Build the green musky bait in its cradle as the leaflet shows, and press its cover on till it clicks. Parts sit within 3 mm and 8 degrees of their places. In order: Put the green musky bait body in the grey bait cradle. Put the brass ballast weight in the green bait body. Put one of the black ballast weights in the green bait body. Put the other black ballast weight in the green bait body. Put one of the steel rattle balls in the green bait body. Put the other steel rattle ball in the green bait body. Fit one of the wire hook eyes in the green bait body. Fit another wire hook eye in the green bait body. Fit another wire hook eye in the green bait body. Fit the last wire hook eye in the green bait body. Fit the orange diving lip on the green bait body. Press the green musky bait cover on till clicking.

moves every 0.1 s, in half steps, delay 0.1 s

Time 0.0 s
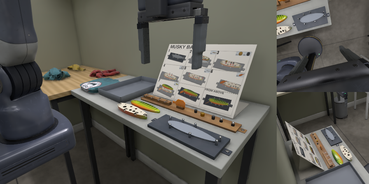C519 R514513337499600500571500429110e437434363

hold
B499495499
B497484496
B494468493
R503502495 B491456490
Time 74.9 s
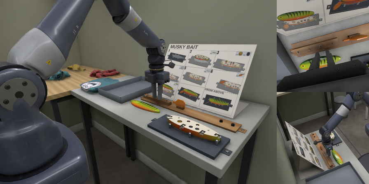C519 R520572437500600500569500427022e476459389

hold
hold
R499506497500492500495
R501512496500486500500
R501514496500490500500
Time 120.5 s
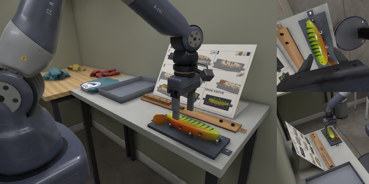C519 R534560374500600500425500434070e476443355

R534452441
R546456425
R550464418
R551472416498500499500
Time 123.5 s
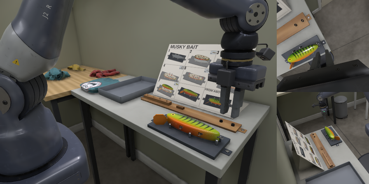C519 R556551350500600500557500418018e485447344

R501514506500426500500
R501516506500424500500
R499516504498424499500
R499516504499424497500
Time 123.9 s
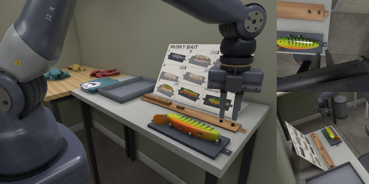C519 R557554352500600500592500460018e486449345

R499516504501424498500
R501516503500426500500
R501518503500424500500
R501522503500424500500
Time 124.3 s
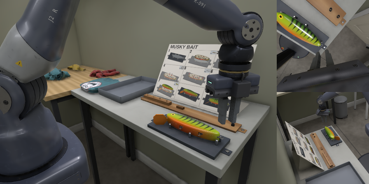C519 R557558353500600500599500516018e488450346

R499526502498428499500
R499534502498448499500
R499540502500470500500
R498534499500486500500
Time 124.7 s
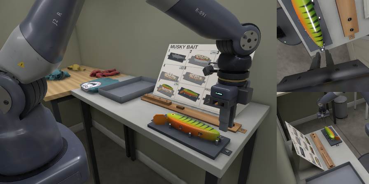C519 R557564353500600500579500561018e491453346

R498520499
hold
hold
hold
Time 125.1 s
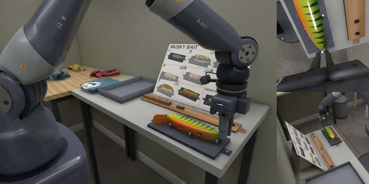C519 R557570353500600500575500566018e493455347

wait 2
R500500500
R499502502
R499504502
R498506503
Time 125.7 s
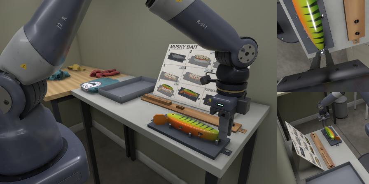C519 R557570354500600500575500566018e493455347

R498506503
R499508502
R498508499
R498508499
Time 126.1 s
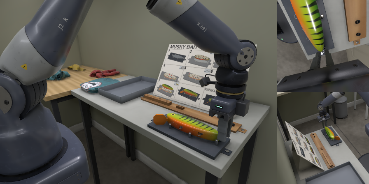C519 R557572354500600500575500566018e494456347

R498506499
hold
hold
hold
R498498499502500501494
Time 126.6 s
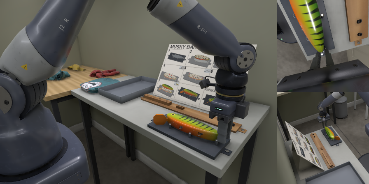C519 R557573354500600500575500566018e495456347

hold
R497500498500500500500
hold
R497498498
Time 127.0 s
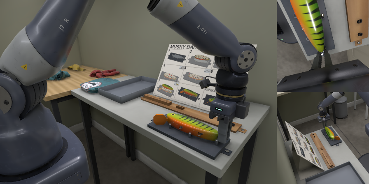C519 R557573354500600500575500566012e495456347

R497498498
hold
hold
hold
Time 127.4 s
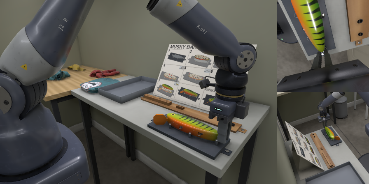C519 R557573354500600500575500566012e495456347

R498500499500500500506
hold
hold
hold
R497492501
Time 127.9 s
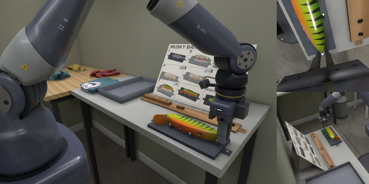C519 R557573354500600500575500566018e495456347

R497480501
R498478499
R500488500
hold
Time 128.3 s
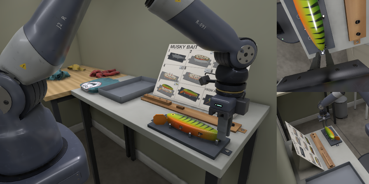C519 R557570354500600500575500566018e493455347

hold
hold
R498488499
R498476499500504500500
R498472499500518500500
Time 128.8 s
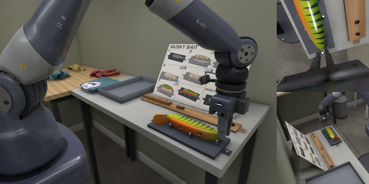C519 R557569354500600500575500566018e493454347

R497476498500534500500
R498478496500552500500
R499478494500568500500
R499480494500572500500
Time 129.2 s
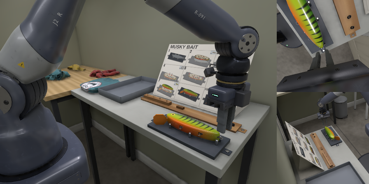C519 R556564353500600500589500546018e490452346

R496480495500572500500
R497482493500574500500
R497484493500574500500
R497484493500574500500
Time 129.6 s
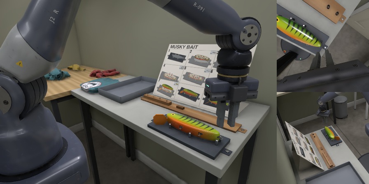C519 R556560352500600500600500493018e488450346

R497484493500574500500
R497486493501576498500
R497486493501574498500
R496486492502572501500
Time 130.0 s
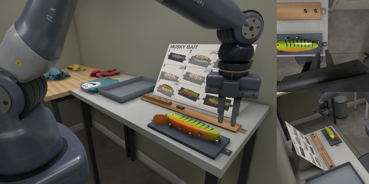C519 R556557351501600500581499441018e486449345

R497486491502574501500
R498486492500574500500
R497486491500574500500
R497488491500572500500
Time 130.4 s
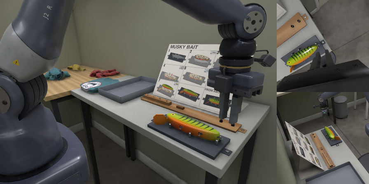C519 R556554349500600500537500407018e485448344

R495488489502572501500
R495486489502572501500
R496486488500574500500
R496486488500572500500
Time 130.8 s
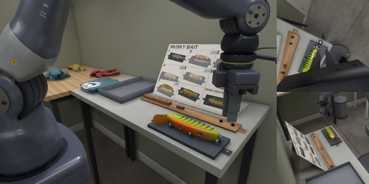C519 R555551347500600500483500401018e483446343

R496486485500572500500
R496486485500562500500
R494488487500548500500
R495492489500532500500
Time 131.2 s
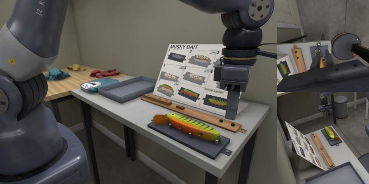C519 R554548344500600500437500422018e482445342

R497494491500518500500
R499496494500508500500
hold
hold
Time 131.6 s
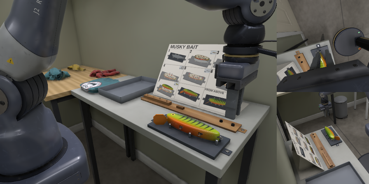C519 R554547342500600500425500434018e481445341

R497500501500500500540
R497500501500500500540
R498498499500500500540
R500498500500498500538
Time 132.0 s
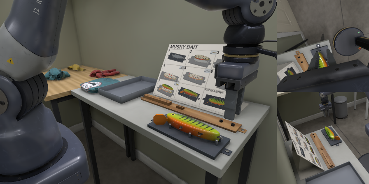C519 R554547342500600500425500434032e481445341

hold
hold
hold
hold
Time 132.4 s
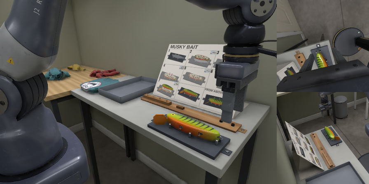C519 R554547342500600500425500433068e481445341

hold
hold
hold
hold
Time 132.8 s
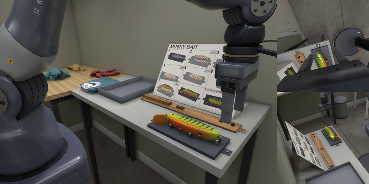C519 R554547342500600500426500433070e481445341

hold
hold
hold
hold
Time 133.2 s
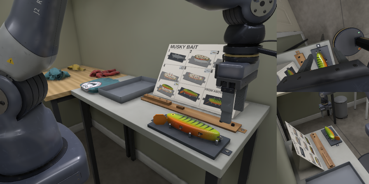C519 R554547342500600500426500433070e481445341

done
